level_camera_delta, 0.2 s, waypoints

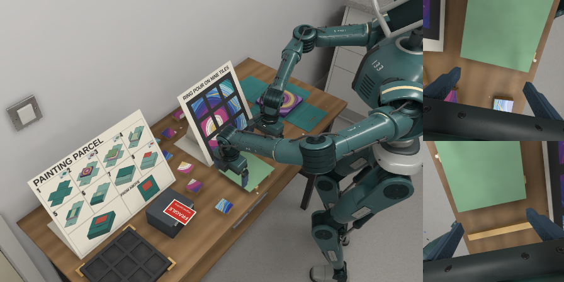R 193 1054 1017, -9 99 -10, -74 0 67, 110. L 68 1054 875, 7 99 12, 74 3 -67, 110. Base. Camera 1129, 0 71 70, 100 0 0

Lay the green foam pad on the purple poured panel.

R501524499 L501524500500499499500 B500500500
